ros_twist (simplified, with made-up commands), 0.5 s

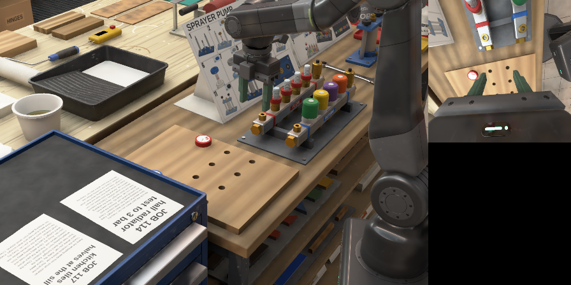R 420 -243 164, 0 0 -100, -87 49 0, 60. Base. Camera 230 1045 846, 19 -83 -53, -97 -22 0

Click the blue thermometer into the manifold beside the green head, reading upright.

twist: {linear: {x: 0.177, y: 0.152, z: -0.027}, angular: {x: 0.00, y: 0.00, z: -0.22}}
gripper: {position: 0.060}
cmd_vel: {linear: {x: 0.000, y: 0.000}, angular: {z: 0.000}}
